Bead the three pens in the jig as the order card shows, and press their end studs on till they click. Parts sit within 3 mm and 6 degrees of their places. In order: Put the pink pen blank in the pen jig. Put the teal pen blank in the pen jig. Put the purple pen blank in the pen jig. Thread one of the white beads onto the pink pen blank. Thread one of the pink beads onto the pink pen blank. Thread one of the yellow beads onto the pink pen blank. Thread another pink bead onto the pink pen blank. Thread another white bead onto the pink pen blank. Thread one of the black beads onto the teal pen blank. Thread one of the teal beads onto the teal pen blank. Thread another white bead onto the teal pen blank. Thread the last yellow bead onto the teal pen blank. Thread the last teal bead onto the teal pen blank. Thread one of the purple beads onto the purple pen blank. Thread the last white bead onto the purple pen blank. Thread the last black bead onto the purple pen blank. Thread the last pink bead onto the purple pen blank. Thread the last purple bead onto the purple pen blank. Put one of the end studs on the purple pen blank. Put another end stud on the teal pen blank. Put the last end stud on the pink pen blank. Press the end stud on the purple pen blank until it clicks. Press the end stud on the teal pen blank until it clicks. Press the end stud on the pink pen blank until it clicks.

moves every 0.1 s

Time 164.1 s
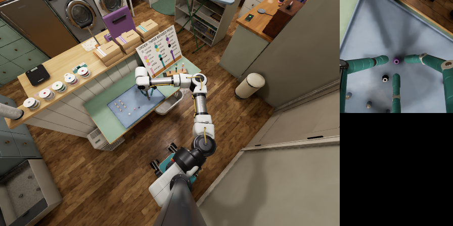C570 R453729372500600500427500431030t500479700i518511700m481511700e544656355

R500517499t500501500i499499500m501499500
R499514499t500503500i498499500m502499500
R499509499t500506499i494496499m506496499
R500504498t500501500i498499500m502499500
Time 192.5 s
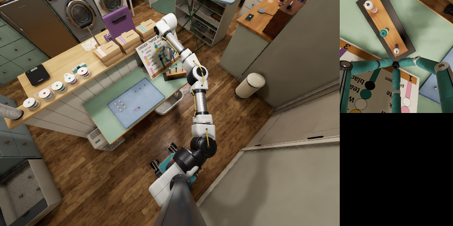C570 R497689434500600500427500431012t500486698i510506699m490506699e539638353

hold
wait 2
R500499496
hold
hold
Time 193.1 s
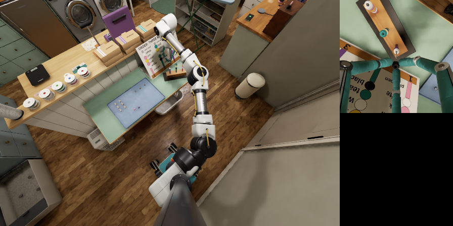C570 R497689434500600500427500431012t500486698i510506699m490506699e539638353

hold
R501506496
R501512496
R502516496
R501515496
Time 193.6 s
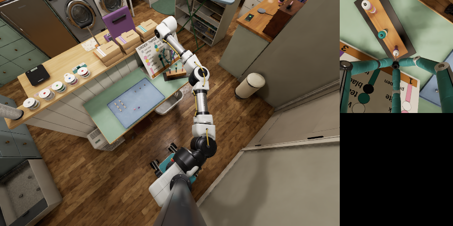C570 R498693434500600500427500431012t500486698i510506699m490506699e542640354

R501514496
R501514497
R501519498
R501523497
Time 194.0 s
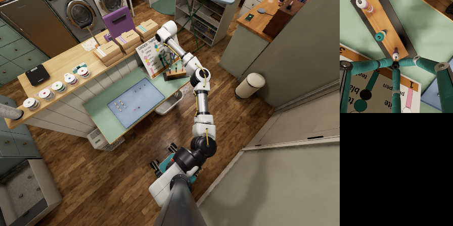C570 R498698434500600500427500431012t500486698i510506699m490506699e544643354

R501524497e503510500
R500519497
R500511497
hold
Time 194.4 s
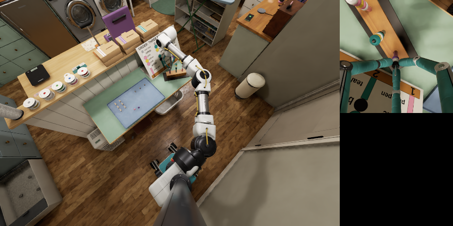C570 R498707433500600500427500431012t500486698i510506699m490506699e546646354

hold
R500498498
Rt500502500i494498498m506498498
Rt500501500i496499499m504498499
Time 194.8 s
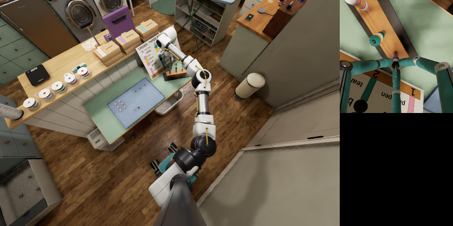C570 R498708433500600500427500431012t500486698i510506699m490506699e546647354

Ri499500500m501499500
R500497498t500500499i501500500m499500500
Rt500499500i501500500m499501500
Rt500498500i502501500m498501500
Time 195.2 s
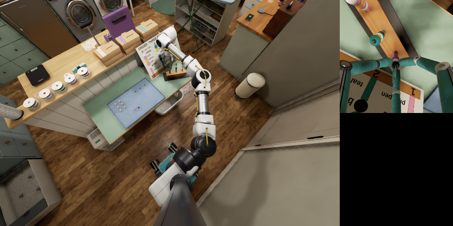C570 R498707434500600500427500431015t500485698i511506699m489506699e546646354

R500498497t500497500i502501500m498501500
Rt500494500i507504500m494504500
Rt500488500i512507500m489507500
Rt500489501i511507500m489507500
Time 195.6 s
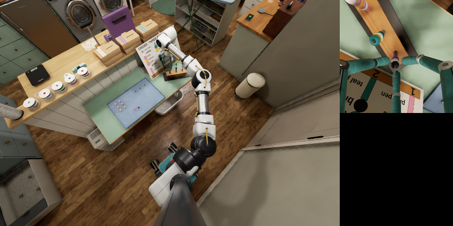C570 R498707433500600500427500431029t500477699i518510699m483510699e546646354

Ri508504500m492504500
R500497498
R500490498
R500479498
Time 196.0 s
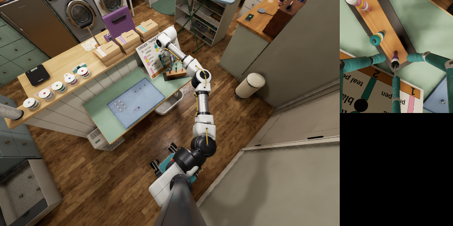C570 R498707433500600500427500431045t500471699i525514699m475514699e546646354

R500464498
R498453495
R488455485
R478466472500499500500
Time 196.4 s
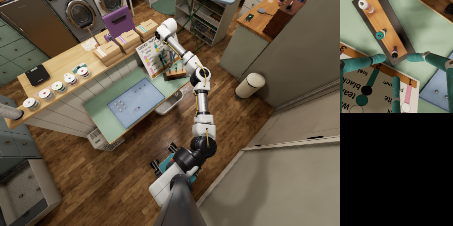C570 R497692432500600500427500431046t500471699i526514699m475514699e544640354

R469485461500498500500e509497500
R464500456500497500500e513503499
R462512453
R462518453499498500500
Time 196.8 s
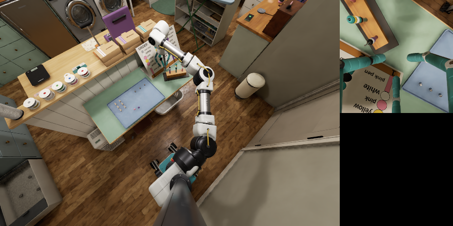C570 R484691418500600501429501429046t500471699i526514699m475514699e549641354

R462520454499498500500
R463520455499497500500
R463520454499497501500e494509502
R463520454499497501500e493508501
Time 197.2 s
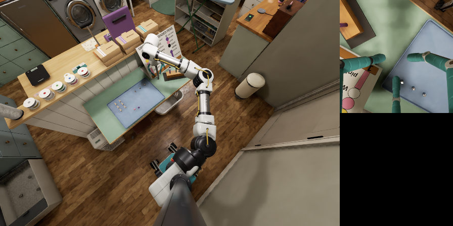C570 R473697403501600501431501427046t500471699i526514699m475514699e548645354

R462520454e490507501
R463520455500498500500
R463520455500497500500
R463520455
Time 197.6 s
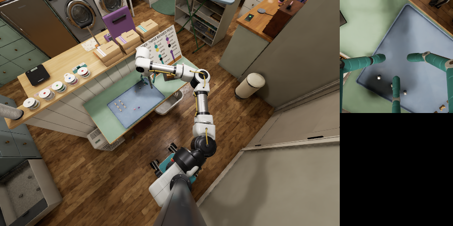C570 R458706385500600501434501425046t500471699i526514699m475514699e544647355

R462519455499497501500
R462520455e474509500
R463520455500497500500e473508499
R463520454500497500500e471508498
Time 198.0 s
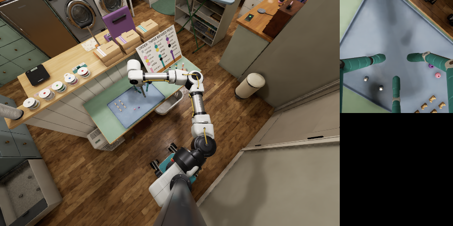C570 R446713371500600500436500423046t500471699i526514699m475514699e535650354

R463520454e469510497
R463520455500498501500e468511495
R465519457500498501500e467511494
R467517460500498501500e468510493
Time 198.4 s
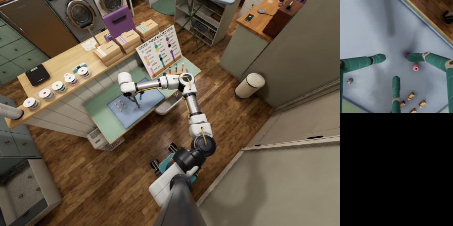C570 R431722353500600501439501421046t500471699i526514699m475514699e523654353

R474514469500498500500
R482510478
R491504487
hold
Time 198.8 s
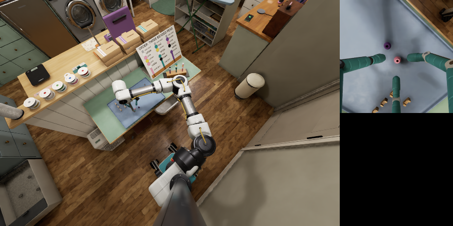C569 R424727344501600501440501420046t500471699i526514699m475514699e515656351

hold
R500499499
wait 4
R500499500
hold
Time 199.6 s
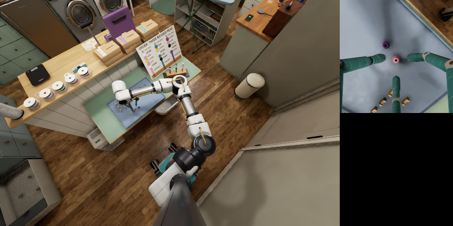C569 R423727344500600500440500420046t500471699i526514699m475514699e515656351

hold
hold
R500505499t500503500i498499500m502499500
R500512499t500508500i493497500m507496500
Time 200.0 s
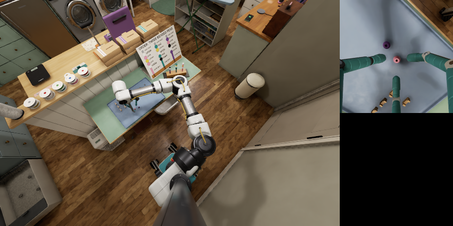C569 R423728344500600500440500420043t500472699i525514699m476514699e515657351

R501517498t500511500i490495500m510495500
R500517498t500503499i495498499m505498499
R501513498t500501500i500500501m501500500
R500509499t500502500i498499500m502499500
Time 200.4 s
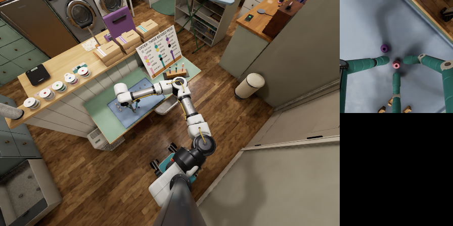C570 R423734344500600500440500420030t500479699i519511699m482511699e515660351

Rt500505499i495497499m505497499
Rt500501500i498499500m500499500
Rt500501500i498499500m501499500
Rt500504500i495497499m504497499
Rt500500501i499499500m500500501
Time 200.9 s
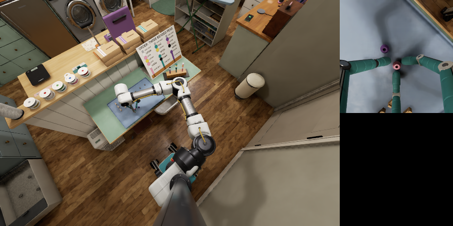C569 R423735344500600500440500420020t500483699i514508699m486508699e515661351

Rt500503499i495497499m505497499
Rt500500501i501500501m499501501
R500500498t500504500i498499501m503498501
Ri498499501m502499501
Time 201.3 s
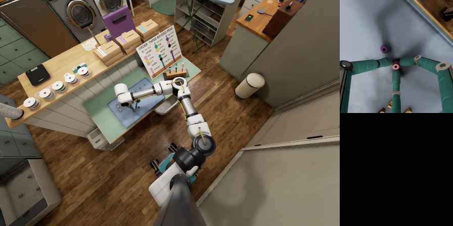C569 R423735344500600500440500420016t500485699i512507699m488507699e515661351

Rt500505500i497498500m504498500
Rt500501500i496498500m505498500
Rt500499500i499500500m505498500
Rt500504499i494497498m505497498
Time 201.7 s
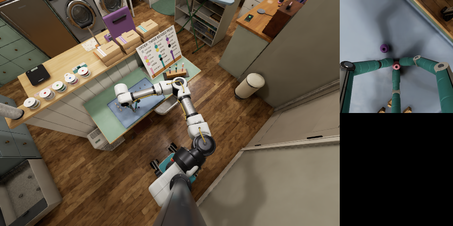C569 R423735344500600500440500420013t500487700i511506700m489506700e515661351

Rt500507498i492496497m507496497
R501501499
Ri493495497m507497497
R501499499
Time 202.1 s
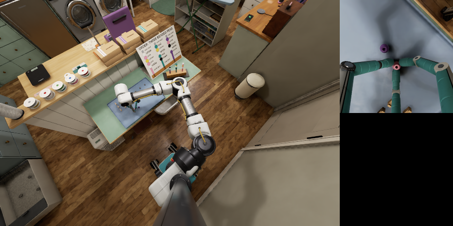C569 R423735344500600500440500420011t500488699i510506699m489506699e515661351

R501496499m508496497
R502489500
R503480503
R510473511
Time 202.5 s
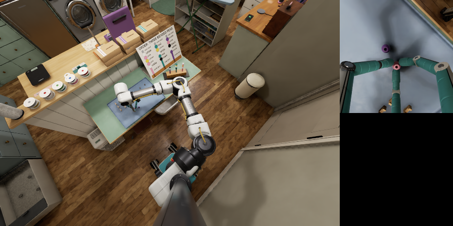C569 R424732345500600500440500420011t500488699i511506699m489506699e516659351

R519471521500501500500e520485506
R528472532500502500500e529485507
R534475539500502500500e533488507
R537476542500503500500e534490506
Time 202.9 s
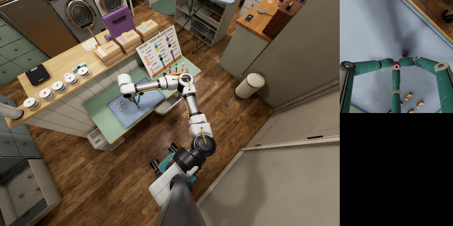C569 R431723353500600500439500421011t500488699i511506699m489506699e525654354

R537477543e532491504
R537476543500503499500
R537476542
R537477542500503499500
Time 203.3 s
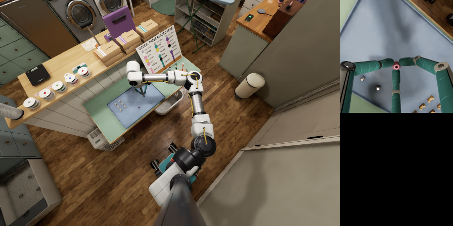C570 R444715370500600500436500423011t500488699i511506699m489506699e536650355

R536477543
R537477543500503500500e520491500
R537477542e519491499
R537477542501503500500e516491499
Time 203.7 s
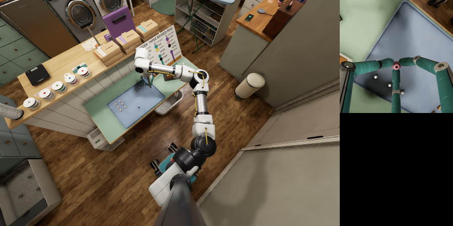C570 R459706388500600499434499425011t500488699i511506699m489506699e545647355

R537477543e511492499
R537476543501503499500
R537476543
R537477542501503500500
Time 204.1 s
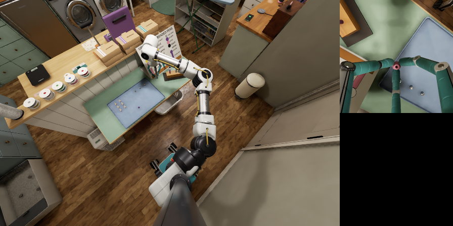C570 R473698405500600500431500427011t500488699i511506699m489506699e548644354

R537477542
R537479542501503500500
R537482543e485488500
R536488541501502499500
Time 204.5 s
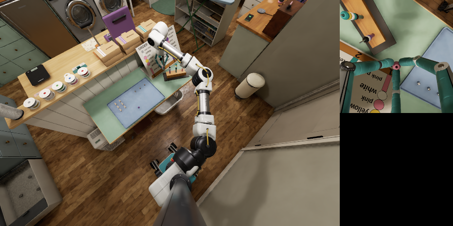C570 R484691419499600500429499429011t500488699i511506699m489506699e546641354

R534492537501502499500t500506498m507497498
R526497529501502499500
R518499520
R510500509
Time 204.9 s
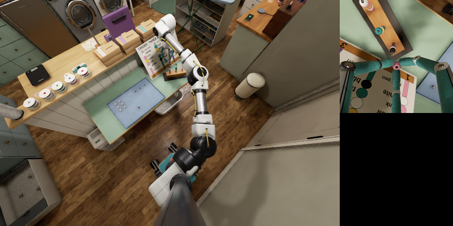C570 R496689433500600499428499431011t500489699i511506699m489506699e539638353

hold
hold
hold
R500499498
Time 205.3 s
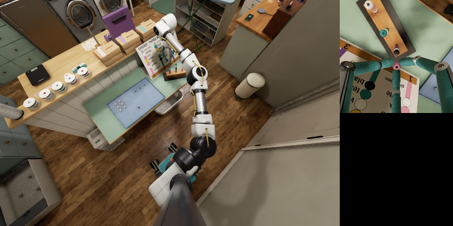C570 R497689435500600500427500431011t500489699i511506699m489506699e538638354

hold
hold
R501506496
R503514496
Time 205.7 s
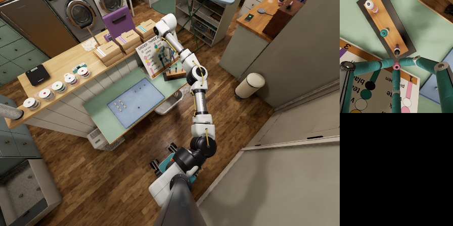C570 R497690435500600500427500431011t500489699i511506699m489506699e538638354

R504518496
R502516497
R501516497i492496497m507495497
R501518497
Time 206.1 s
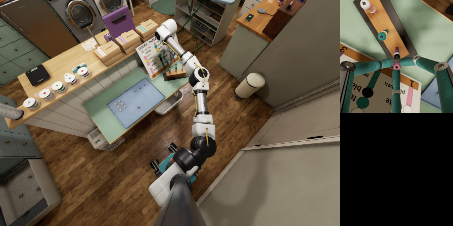C570 R498696434500600500427500431011t500489699i511506699m489506699e542642354

R501520497
R500520497
R500512497500501501500
R500505497
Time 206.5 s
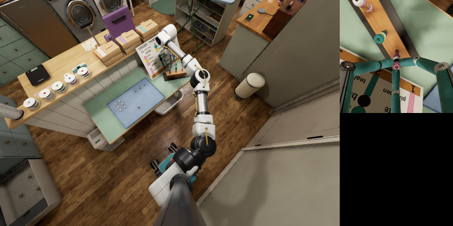C570 R498704434500600500427500431011t500489699i510506699m489505699e544646354

hold
Ri493495498m507497498
hold
hold
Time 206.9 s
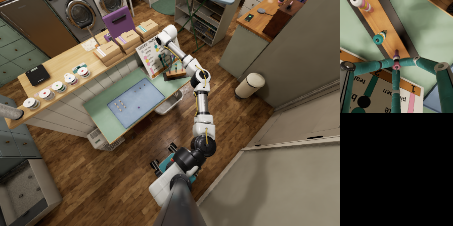C570 R498704434500600500427500432011t500489699i510506700m489506699e545646354

hold
R500498498t500504499i495496498m506497498
Rt500501499i498499499m502499499
Rt500499500i501500500m499500500
